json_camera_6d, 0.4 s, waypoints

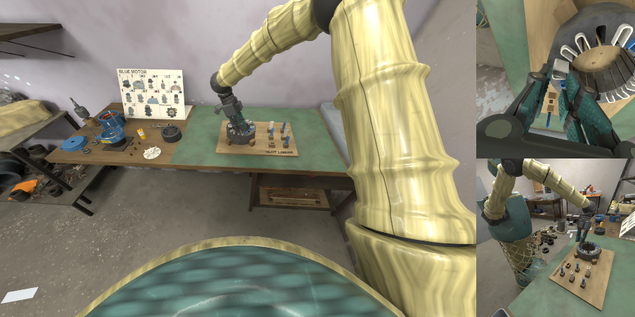R 13 -159 809, 38 69 61, 23 -71 66, 21. Base. Camera 619, 0 -68 -74
{"arm": {"position": [0.013, -0.159, 0.809], "rotation": [-0.897, 0.109, 0.429, 0.230, -0.712, 0.663], "gripper": 0.021}, "base": [0.000, 0.000, 0.000]}

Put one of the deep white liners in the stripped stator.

{"arm": {"position": [0.013, -0.148, 0.820], "rotation": [-0.898, 0.108, 0.427, 0.229, -0.713, 0.663], "gripper": 0.017}, "base": [0.000, 0.000, 0.001]}
